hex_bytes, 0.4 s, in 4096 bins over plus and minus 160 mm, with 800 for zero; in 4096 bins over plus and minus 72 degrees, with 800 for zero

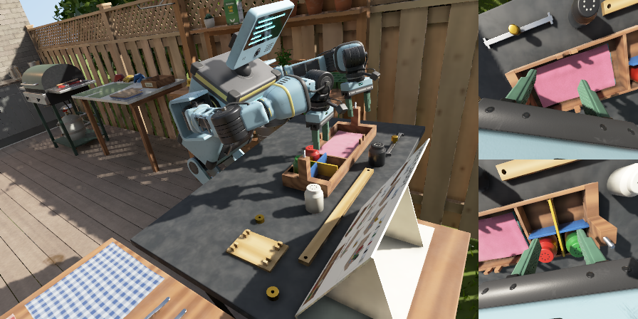R 207 470 934, 0 100 0, -62 0 -78, 60. L 403 460 1128, 6 99 -16, -94 0 -34, 70. Base. Camera 1425, -8 47 88, 99 17 0

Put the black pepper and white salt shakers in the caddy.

A00B1584E800800800733B2D8BE91B8328A57385DD800800800
